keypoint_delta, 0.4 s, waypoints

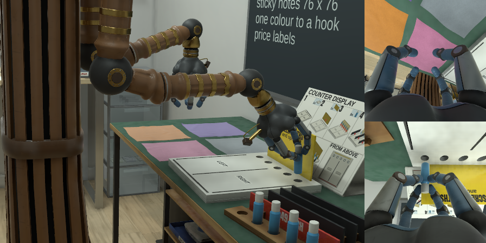R 374 427 1495, 61 77 21, 27 -45 85, 21, tips 0 -22 178, 21 0 179, 0 19 179, -21 0 178. L 40 371 1926, 0 100 0, 100 0 9, 60, tips 0 40 179, 40 0 179, 0 -40 179, -40 0 179. Base. Camera 548, 1 23 97, 100 -4 0

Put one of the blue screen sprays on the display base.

R506516502504493513496507487t500509496i488498494m499488494r508502496 L501500500502500500493499499i500500500m500500500r500500500 B500500500
